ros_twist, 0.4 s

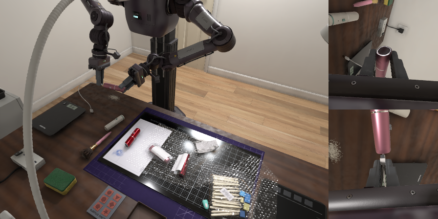R 546 25 177, 26 1 -97, 94 23 26, 9. L 519 138 167, 91 -25 -33, 37 14 92, 26. Camera 1142 709 716, -68 -38 -63, -50 87 1

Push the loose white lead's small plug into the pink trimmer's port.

right_twist: {linear: {x: 0.003, y: 0.006, z: 0.007}, angular: {x: -0.03, y: -0.03, z: 0.00}}
right_gripper: {position: 0.000}
left_twist: {linear: {x: 0.000, y: 0.000, z: 0.000}, angular: {x: 0.00, y: 0.00, z: 0.00}}
left_gripper: {position: 0.000}
